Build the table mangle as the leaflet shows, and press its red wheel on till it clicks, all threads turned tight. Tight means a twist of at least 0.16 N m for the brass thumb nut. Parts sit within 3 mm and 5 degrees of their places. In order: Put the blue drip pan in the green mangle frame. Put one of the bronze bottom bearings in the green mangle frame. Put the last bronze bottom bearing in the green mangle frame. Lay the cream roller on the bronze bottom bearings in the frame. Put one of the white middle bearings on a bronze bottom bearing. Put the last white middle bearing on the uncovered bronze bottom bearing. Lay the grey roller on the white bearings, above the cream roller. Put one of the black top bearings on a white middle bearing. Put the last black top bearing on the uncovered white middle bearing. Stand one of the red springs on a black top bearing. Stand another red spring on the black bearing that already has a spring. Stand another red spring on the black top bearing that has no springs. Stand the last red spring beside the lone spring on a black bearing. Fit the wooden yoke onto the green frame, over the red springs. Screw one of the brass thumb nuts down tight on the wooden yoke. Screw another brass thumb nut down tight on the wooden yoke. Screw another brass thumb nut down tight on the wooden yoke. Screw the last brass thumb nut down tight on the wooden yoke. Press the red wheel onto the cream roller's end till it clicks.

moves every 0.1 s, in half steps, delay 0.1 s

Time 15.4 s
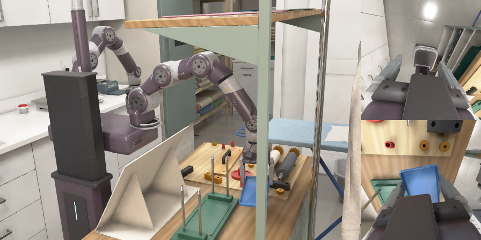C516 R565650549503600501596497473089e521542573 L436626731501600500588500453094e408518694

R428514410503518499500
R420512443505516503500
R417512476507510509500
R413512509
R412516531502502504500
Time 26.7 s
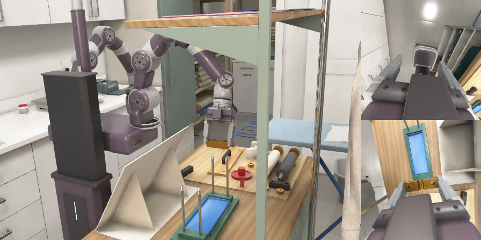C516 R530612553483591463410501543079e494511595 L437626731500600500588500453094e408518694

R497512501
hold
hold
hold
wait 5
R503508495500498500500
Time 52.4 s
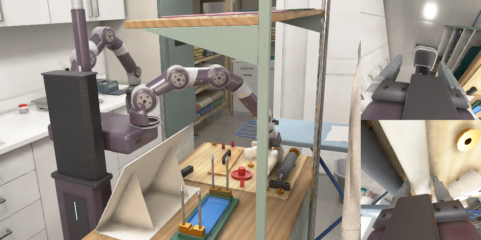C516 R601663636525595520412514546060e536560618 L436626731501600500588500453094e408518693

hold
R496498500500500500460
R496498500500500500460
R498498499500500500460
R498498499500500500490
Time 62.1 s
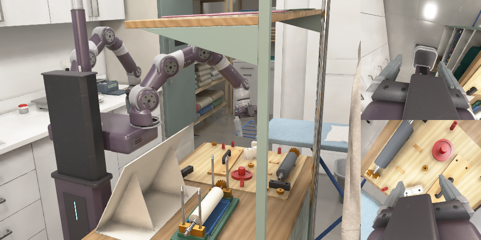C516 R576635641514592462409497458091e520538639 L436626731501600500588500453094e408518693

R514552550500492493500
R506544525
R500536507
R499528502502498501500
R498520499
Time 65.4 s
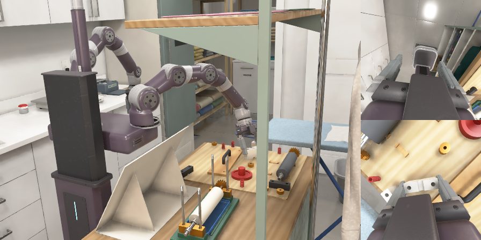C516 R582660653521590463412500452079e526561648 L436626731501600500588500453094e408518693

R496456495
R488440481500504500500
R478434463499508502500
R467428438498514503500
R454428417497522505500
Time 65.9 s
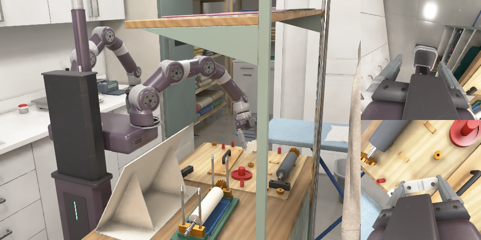C516 R580650649520591462411500454079e523551645 L436626731500600500588500453094e408518693

R448432404498528503500
R447434398499532502500
R445436397498534499500
R445436397499534497500
R445436397499534497500
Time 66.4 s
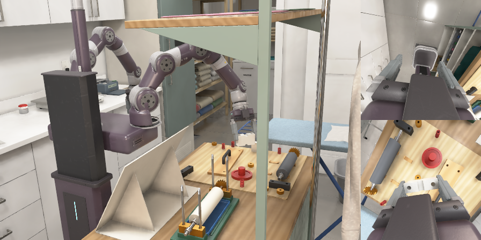C516 R567632625509591459403499477079e516530631 L436626731500600500588500453094e408518693

R445438397499532497500
R446438395499530497500
R446440395499526497500
R446440395499524497500
R446442395498522499500
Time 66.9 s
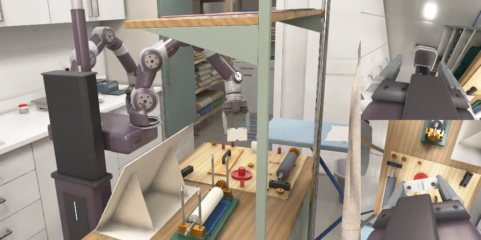C516 R553616597501591459400503505079e503516614 L436626731500600500588500453094e408518693

R444446394498522499500
R444450394498522499500
R444458392498524499500
R444470394498526499500
R452488408499526502500
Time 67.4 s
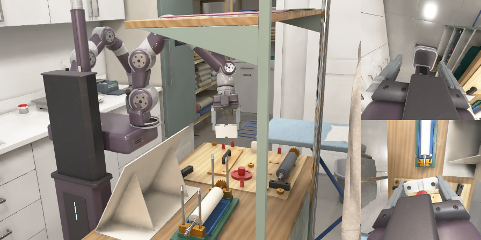C516 R539604569494591460403505526079e489508603 L436626731501600500588500453094e408519693

R461506425500522504500
R473526451500516504500
R485536475500508504500
R493534489
R497526498
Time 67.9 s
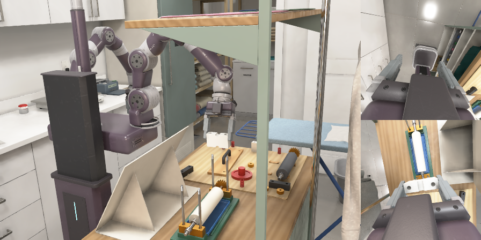C516 R530607553484591462409502542079e491509596 L436626731501600500588500453094e408519693

R497514501500500500500
hold
hold
hold
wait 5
R502506497
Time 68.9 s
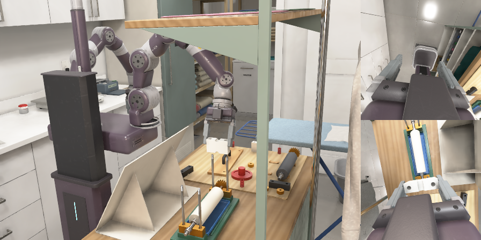C516 R530611552484591462409501542079e493511595 L436626731500600500588500453094e408519693

R506516494499500502500
R505522496
R501522498
R498518499498498499500
R497516498
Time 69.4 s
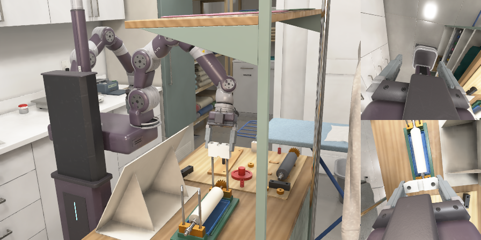C516 R532616552483591462409500542079e497514593 L437626731500600500588500453094e408519693

R497512498
R498506496
R497502501
R500502504
R502502501
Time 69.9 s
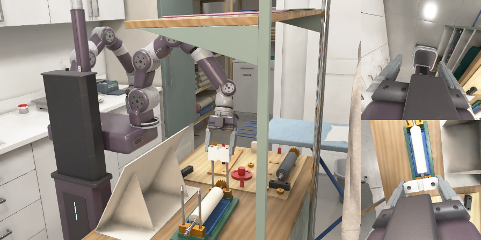C516 R532619551483591461409501541079e498515593 L436626731501600500588500453094e408519693

R502498497
R497496498
R493496500
R493500500
R498504499
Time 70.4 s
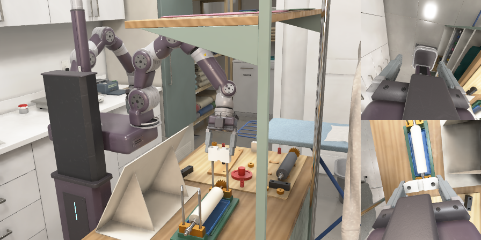C516 R531619552483591461409501541079e498515593 L436626731500600500588500453094e408519693

hold
hold
hold
R497498501
hold
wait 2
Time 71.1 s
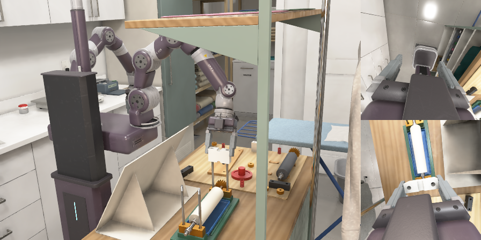C516 R532620552483591461409501541079e499516592 L436626731500600500588500453094e408519693

R497498501
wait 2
R497518501
R498542499
R498564499e537534485
R498574499e543542484
R498574499e541546483
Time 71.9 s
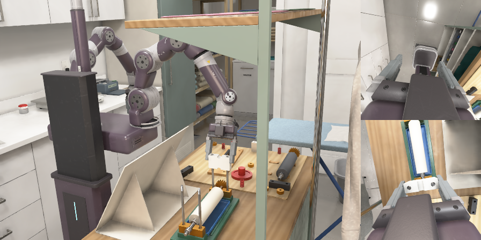C516 R532629552483591462409500541079e504520590 L436626731501600500588500453094e408518693

R498568499
R498550499
R498532499
R497520501
R498514499
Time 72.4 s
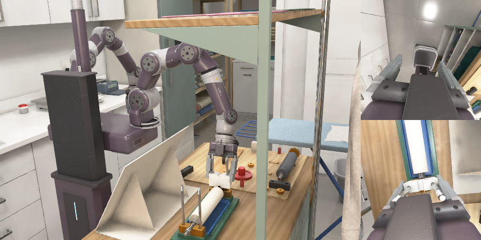C516 R532645552483591462409501541079e512531587 L436626731501600500588500453094e408519693

R498510499
hold
hold
R498500499500502500510
hold
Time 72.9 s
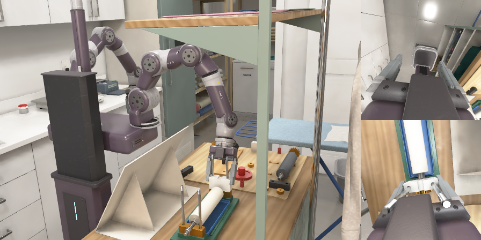C516 R532647552483591462409500541079e513533587 L436626731501600500588500453094e408519693

hold
R496498500
R496494502
R499480509
R503464514500498500500
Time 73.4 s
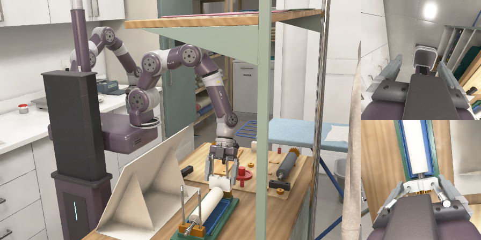C516 R532647552483591462409500542089e513533587 L436626731501600500588500453094e408519693

R507454520500496500500
R512452531503490499500
R522458553510472503500
R532466575516452505500
R544474598520434505500
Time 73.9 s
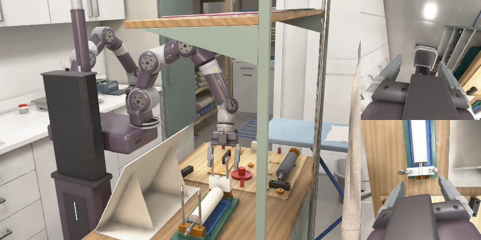C516 R536636562487592463404498528089e509524593 L436626731500600500588500453094e408519693

R551480612522422506500
R557486618523416504500
R561492620525416501500
R562496619522414499500
R563498617518414497500
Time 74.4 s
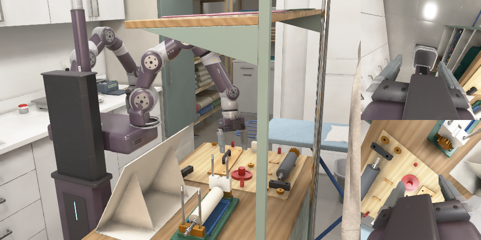C516 R551632592505598479411495455089e508518605 L436626731500600500588500453094e408519693

R561500616516412496500
R562502619513410494500
R562504619511410493500
R561506616510410492500
R563508617509408489500
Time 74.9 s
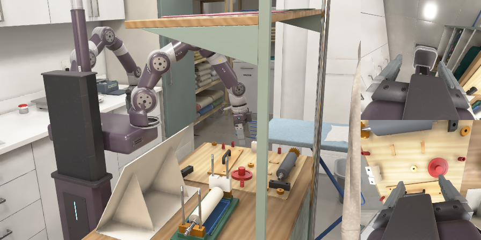C516 R568633624517599500472505404089e514521616 L436626731501600500588500453094e408519693

R561512616508410486500
R560514618509410482500
R559516615508412479500
R557520611507418476500
R552526604508426475500
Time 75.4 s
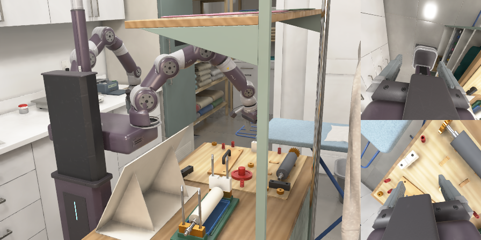C516 R585637654520595522552508415089e523533626 L436626731501600500588500453094e408518693

R541530583508440475500
R531534561506456478500
R517534534504474486500
R505532515501488494500
R501526503
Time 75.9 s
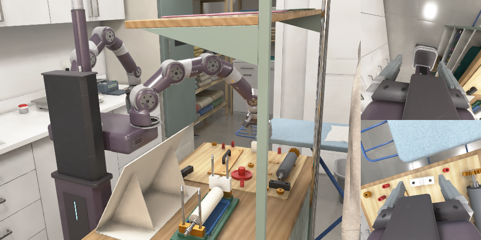C516 R593647671523591535583500445089e529549633 L436626731501600500588500453094e408518693

R498520499501498498500
R498512499
R498508499
R498504499
hold
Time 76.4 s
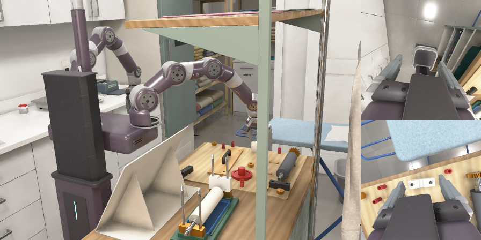C516 R594651672523591536584500446089e530553633 L436626731501600500588500453094e408518693

hold
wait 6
R492510498500506500500
R490524497500510500500
R495530497
R497532498
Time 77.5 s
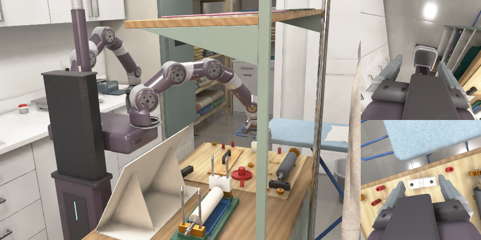C516 R593654671524591535582500443089e530555634 L436626731501600500588500453094e408518693

R498526499
R497516498
R498506499
hold
hold
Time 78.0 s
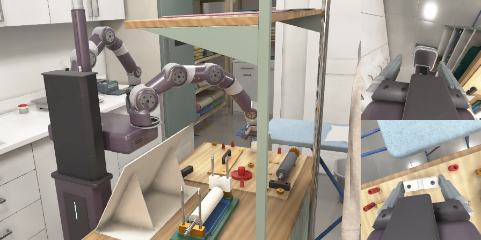C516 R593661671524591535582500442089e532560634 L436626731500600500588500453094e408518693

R497496501500500500460
R496498500500500500460
R497498498500500500460
R497498498500500500490
R498498499500500500490
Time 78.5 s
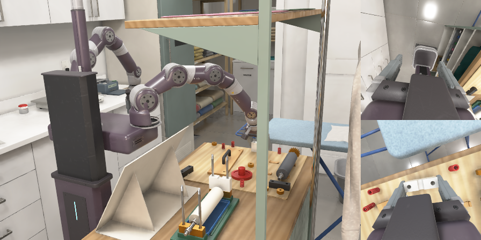C516 R593660671524591535582500442079e532560634 L436626731501600500588500453094e408518693

R497498501500500500490
hold
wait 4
R497478498
R494456494
R487440476499506502500
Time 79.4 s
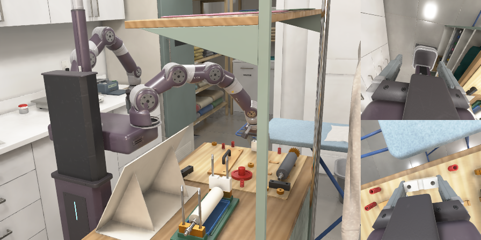C516 R593658671524591534581500442079e531559634 L437626731500600500588500453094e408518693

R475434452498514508500
R464432425497524512500
R452436401495534516500
R446440391492542516500
R446444388492546516500
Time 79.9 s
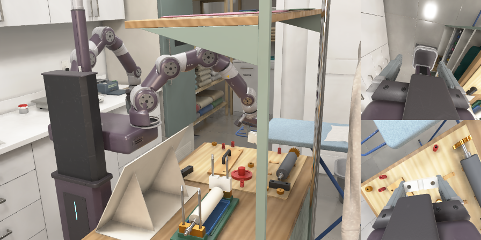C516 R585641653523593527567505426079e525539626 L436626731500600500588500453094e408518693

R445448385492550514500
R443450384492554514500
R444450383494558510500
R443452382493560508500
R443454382492562505500
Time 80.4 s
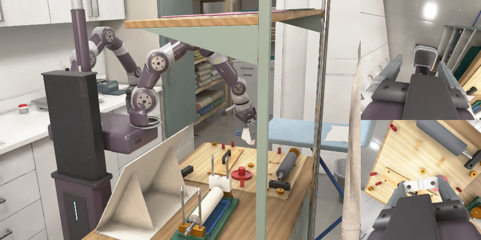C516 R570628623523597511524505403079e513521614 L436626731500600500588500453094e408519693

R443456382493564503500
R443456382495566501500
R442458379496568500500e450464467
R441460381496568500500
R439460380494568499500
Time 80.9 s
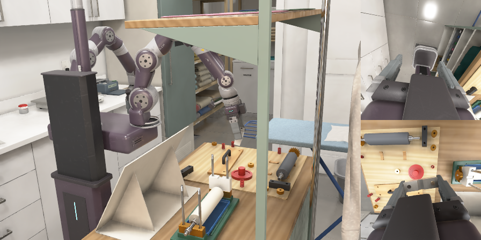C516 R556616592523597493465502406079e498509604 L436626731500600500588500453094e408518693

R439462380494568499500
R438462379492570498500
R438464379492568498500
R436466378492566498500
R435466379491566499500
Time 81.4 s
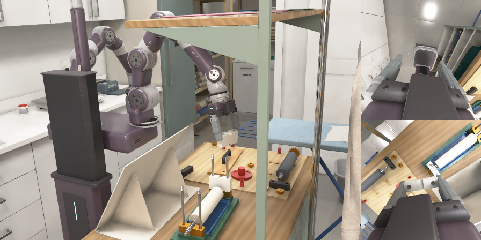C516 R540607560516596477417500444079e486505597 L436626731501600500588500453094e408518694

R435468379489564498500
R435472379488560500500
R435476379490560501500
R435478379489556498500
R433482378489552498500
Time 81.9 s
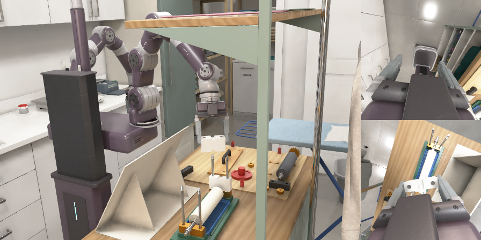C516 R523600528500594465400499498079e483505589 L436626731501600500588500453094e408518694

R432488380488550500500
R433496385488544500500
R441508397491536499500
R451520415494528499500
R465532442497518501500
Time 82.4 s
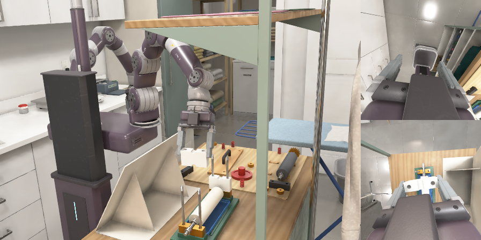C516 R507600499486591461407501537079e484511574 L436626731501600500588500453094e408518694

R479538469499510502500
R491536488
R497528498
R497514501
hold
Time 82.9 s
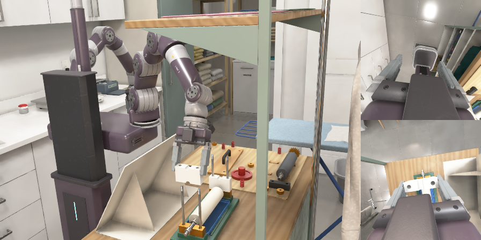C516 R504610493482591462409500542079e486518565 L436626731501600500588500453094e408518694

R499498502
R499498502
hold
hold
hold
R499498502
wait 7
R500506504499500502500
R501514505
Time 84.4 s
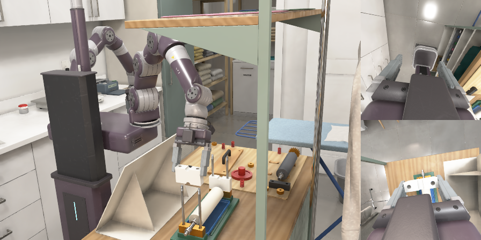C516 R504610493482591462409501543079e486518565 L436626731501600500588500453094e408518694

R500516504
R498514503500498500500
R498512503
R499508502500500500500
R497504501
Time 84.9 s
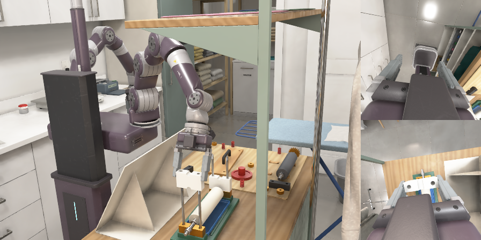C516 R504614494482590461409500542079e487520564 L436626731501600500588500453094e408518694

hold
hold
hold
R499504502
R499510502
R499512502
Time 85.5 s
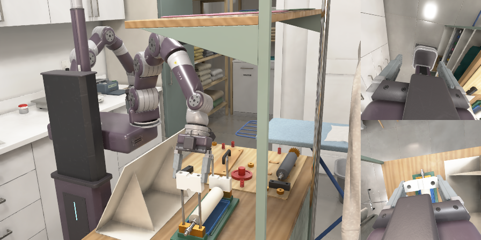C516 R504616494482590461409500542079e488520563 L436626731501600500588500453094e408518694

R497510501
R497506498
R497506498
R499502502
R501500505
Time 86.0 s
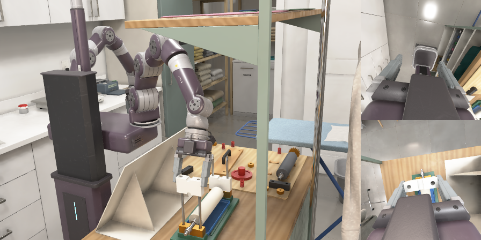C516 R504619494482591462409500542079e488522562 L436626731501600500588500453094e408518694

R502498504
R501496498
R496496500
R492496502
R493502503
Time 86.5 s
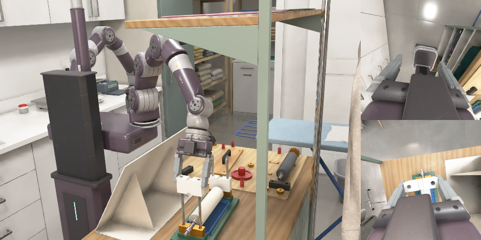C516 R504619494482590461409500542079e488522562 L436626731501600500588500453094e408518694

R499504502
hold
R500500500
hold
hold
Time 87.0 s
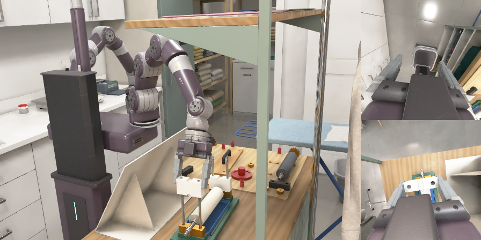C516 R504620494482590461409500542079e489522562 L436626731501600500588500453094e408518694

R497518501
R497540501
R497562501
R497574501
R497576501500500500500
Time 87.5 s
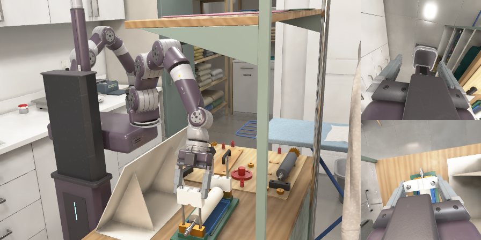C516 R504630494482590462409499542079e490527559 L436626731501600500588500453094e408518694

R497568501
R496550500
R498534499
R498520499
R496514500
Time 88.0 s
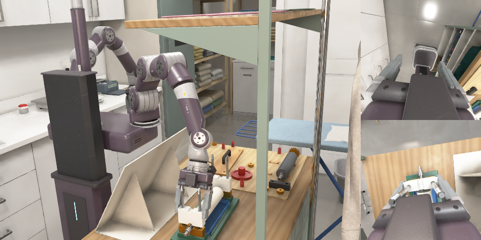C516 R504645494482590461409499542079e493538554 L436626731501600500588500453094e408518694

R496510500
hold
hold
R497498498500500500511
hold
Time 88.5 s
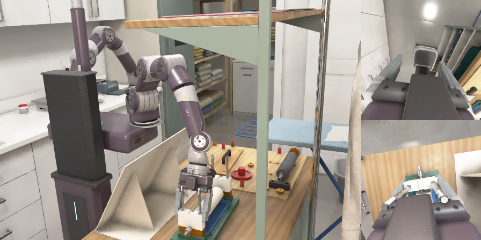C516 R504647494482590462409500542081e494540553 L436626731501600500588500453094e408518694

hold
R499498502
R501496503
R504480509
R506464517
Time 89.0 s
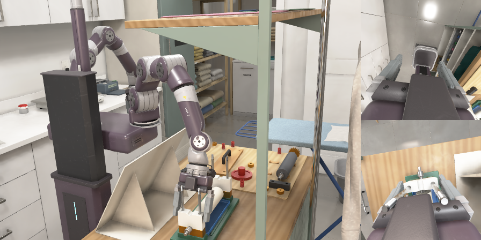C516 R504647494482590462409499542090e494540553 L436626730501600500588500453094e408518694

R510454522
R519450527499500497500
R543454537501500494500
R569462548503498490500
R591472559503496490500
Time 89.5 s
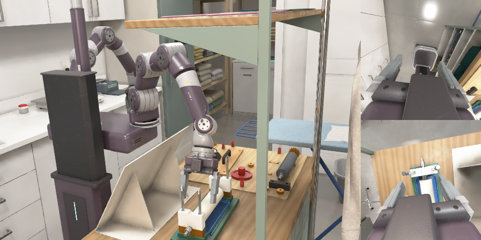C516 R512635501485591461409502542090e494531560 L436626731501600500588500453094e408518694

R604478567504494489500
R610482573504492489500
R605486577506492490500
R603490581506492490500
R601492584507490488471
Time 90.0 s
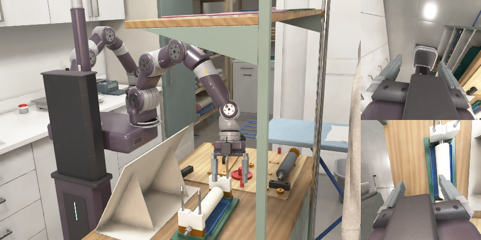C516 R539630520495593464407509536090e504527571 L436626731501600500588500453094e408518694

R596494588509490489500
R594494592509492489500
R592496595510494487500
R589498600512494488500
R587498604513494487500
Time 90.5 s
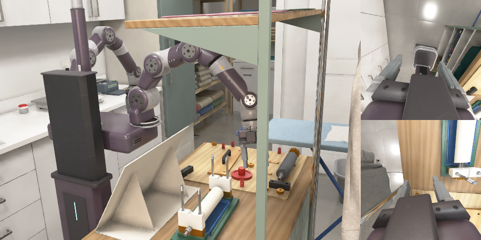C516 R565629544506595470406516531061e513528583 L436626731500600500588500453094e408518694

R586500605515496486500
R581502607516498484500
R576504611518498485500
R573504611520500486500
R572506613521500485500
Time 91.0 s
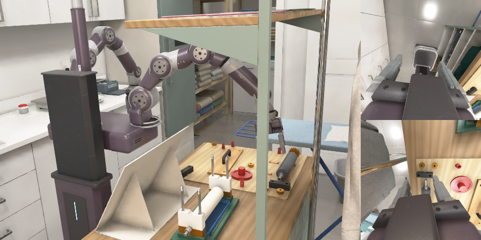C516 R587629572518597483408523532061e521532594 L436626731500600500588500453094e408518694

R569510614521500485500
R567512615521500485500
R567516617523502486500
R564518615522502487500
R560524610522500487500
